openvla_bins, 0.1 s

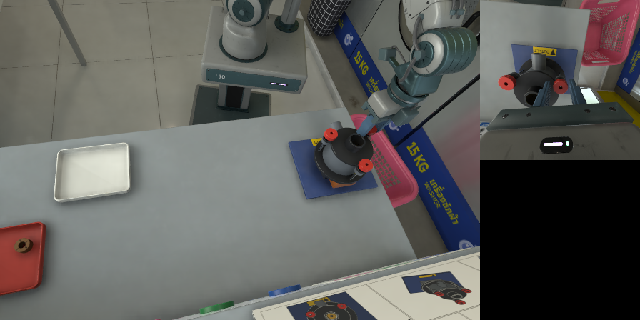R 303 -72 651, -10 46 88, 93 -28 26, 36. Camera 1463, 11 -46 -88

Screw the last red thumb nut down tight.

128 128 128 132 112 97 83
